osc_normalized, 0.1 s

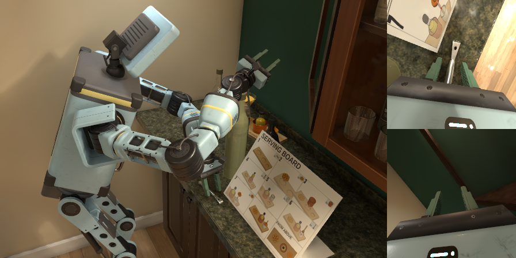R 631 -153 1408, 79 54 29, 61 -68 -40, 45. L 435 -230 891, 17 -36 -92, -90 -44 1, 45. Base. Camera 145 -1387 1891, 15 84 -52, 99 -16 2

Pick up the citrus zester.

[0.000, 0.000, 0.000, 0.000, 0.000, 0.000, 0.18, 0.000, 0.000, 0.000, 0.000, 0.000, 0.000, 0.18, 0.000, 0.000, 0.000]
